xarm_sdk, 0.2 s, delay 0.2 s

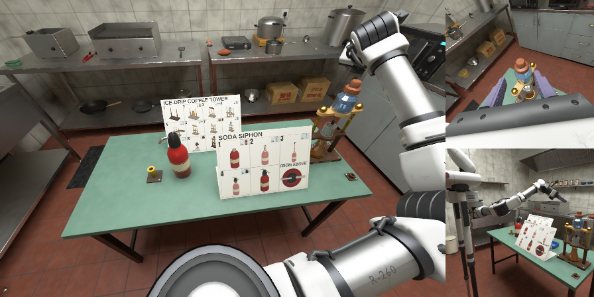R 749 -517 1266, 55 -64 -54, -75 -66 1, 57. Base. Head -7 46. Camera 250 -10 1475, 69 -8 -72, -12 -99 0
arm.set_servo_cartesian([749.4, -517.3, 1266.3, 179.3, -57.6, -48.3])
arm.set_gripper_position(444)
base.move(0.0, 0.0, 0.0)
head.move(-7.0, 45.8)

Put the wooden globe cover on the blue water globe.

finish()
